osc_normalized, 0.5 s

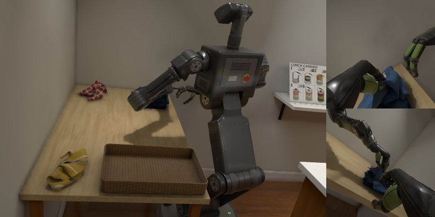R 401 10 73, 23 57 -79, 30 73 61, 52, tips 15 13 124, 21 80 126, 4 80 125, -13 81 122, -27 83 109. L 449 127 113, 56 -21 -80, -77 23 -60, 0, tips 17 -40 125, 22 -52 126, 8 -49 127, -13 -47 121, -28 -49 110. Base. Camera -1130 977 722, 81 -45 -38, -43 -89 13

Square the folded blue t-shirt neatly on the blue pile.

[0.000, 0.000, 0.000, 0.000, 0.000, 0.000, -0.09, 0.000, 0.000, 0.000, 0.000, 0.000, 0.000, 0.000, 0.000, 0.000, 0.000, 0.000, 0.000, 0.000, 0.000, 0.000, 0.031, 0.063, 0.048, -0.146, 0.105, -0.126, 1.00, 0.000, 0.000, 0.000, 0.000, 0.000, 0.000, 0.000, 0.000, 0.000, 0.000, 0.000, 0.000, 0.000, 0.000, 0.000, 0.000, 0.000, 0.000]
